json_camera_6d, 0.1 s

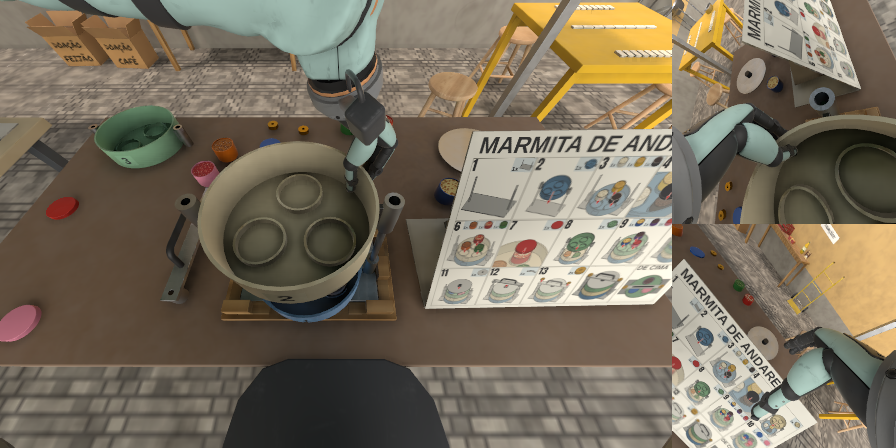R 410 -106 174, 0 51 86, -17 -85 50, 81, tips 13 -10 103, 18 89 104, 3 90 105. L 27 -54 304, -25 65 71, -78 29 -55, 0, tips 13 -33 104, 17 -44 105, 2 -44 105. Base. Head 0 43. Camera 435, 0 -50 -86
{"right": {"position": [0.410, -0.106, 0.174], "rotation": [-0.986, 0.143, -0.084, -0.166, -0.848, 0.504], "gripper": 0.081, "thumb": [0.013, -0.010, 0.103], "index": [0.018, 0.089, 0.104], "middle": [0.003, 0.090, 0.105]}, "left": {"position": [0.027, -0.054, 0.304], "rotation": [0.566, 0.698, -0.438, -0.785, 0.294, -0.546], "gripper": 0.000, "thumb": [0.013, -0.033, 0.104], "index": [0.017, -0.044, 0.105], "middle": [0.002, -0.044, 0.105]}, "base": [0.000, 0.000, 0.000], "head": [0.000, 0.750]}

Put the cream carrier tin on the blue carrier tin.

{"right": {"position": [0.410, -0.105, 0.174], "rotation": [-0.986, 0.143, -0.084, -0.166, -0.848, 0.504], "gripper": 0.081, "thumb": [0.013, -0.010, 0.103], "index": [0.018, 0.089, 0.104], "middle": [0.003, 0.090, 0.105]}, "left": {"position": [0.027, -0.050, 0.311], "rotation": [0.566, 0.698, -0.438, -0.783, 0.288, -0.551], "gripper": 0.000, "thumb": [0.015, -0.060, 0.090], "index": [0.016, -0.027, 0.097], "middle": [0.004, -0.036, 0.100]}, "base": [0.000, 0.000, 0.000], "head": [0.001, 0.750]}
